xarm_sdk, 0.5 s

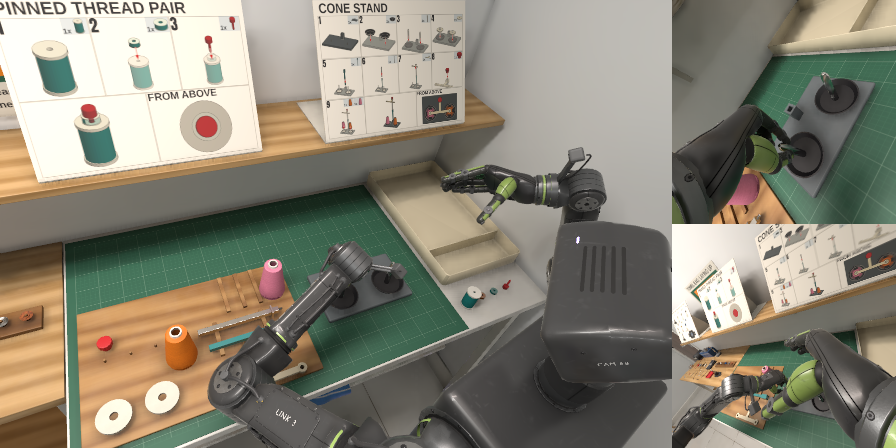R 357 -202 1183, 16 90 -42, 99 -17 0, 96, tips 15 -12 123, 21 106 124, 4 106 125, -13 107 122, -28 104 102. L 463 -37 894, 2 1 -100, -77 64 -1, 1, tips 14 -35 124, 18 -58 126, 7 -45 69, -10 -41 62, -22 -41 56. Base. Camera 43 415 1681, 53 -48 -70, -56 -81 14
right.set_servo_cartesian([357.1, -201.8, 1182.6, 179.7, -65.3, 80.5])
right.set_gripper_position(850)
right.move_thumb(15.0, -12.0, 123.1)
right.move_index(21.1, 105.7, 124.2)
right.move_middle(4.0, 106.2, 125.3)
right.move_ring(-12.5, 106.7, 121.6)
right.move_little(-28.1, 104.4, 102.2)
left.set_servo_cartesian([462.5, -37.1, 894.1, -179.6, 1.0, -129.6])
left.set_gripper_position(10)
left.move_thumb(14.0, -35.5, 123.9)
left.move_index(17.6, -58.2, 126.1)
left.move_middle(6.7, -45.0, 69.4)
left.move_ring(-9.8, -41.1, 62.3)
left.move_little(-22.0, -40.7, 56.0)
base.move(0.0, 0.0, 0.0)

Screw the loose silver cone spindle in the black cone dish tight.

right.set_servo_cartesian([357.2, -201.8, 1182.6, 179.6, -65.2, 80.5])
right.move_thumb(14.9, -11.9, 123.1)
right.move_index(21.1, 105.6, 124.3)
right.move_middle(3.9, 106.2, 125.3)
right.move_ring(-12.6, 106.7, 121.6)
right.move_little(-28.2, 104.3, 102.2)
left.set_servo_cartesian([462.9, -36.7, 893.7, -179.7, 1.0, -129.6])
left.set_gripper_position(73)
left.move_thumb(13.6, -30.3, 124.1)
left.move_index(17.4, -62.1, 126.1)
left.move_middle(6.6, -44.9, 68.6)
left.move_little(-21.8, -40.7, 56.1)
base.move(-0.1, 0.2, 0.0)
